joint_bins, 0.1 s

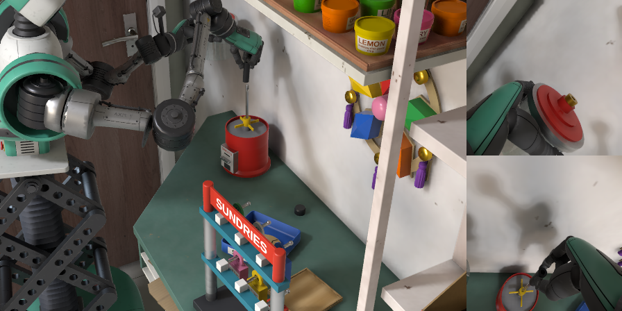R joints 81 24 -54 97 43 -99 72, 570 -41 326, 6 21 -98, 97 -25 1, 4, tips 17 32 124, 16 58 126, 7 45 63, -10 43 56, -22 42 51. L joints 36 16 -44 126 -48 -100 136, 527 133 356, 99 -10 -11, -10 -100 0, 96, tips 14 14 122, 20 -112 120, 3 -110 125, -13 -109 121, -29 -104 103. Torso joints 280. Base. Camera 72 -1568 1147, 24 79 -57, 96 -29 0

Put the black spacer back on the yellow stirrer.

128 128 128 128 128 128 128 0 128 128 128 128 128 128 128 128 128 128 128 128 128 128 128 128 128 128 128 128 128 128 251 128 128 128 128 128 128 128 128 128 128 128 128 128 128 128 128 128 128 128
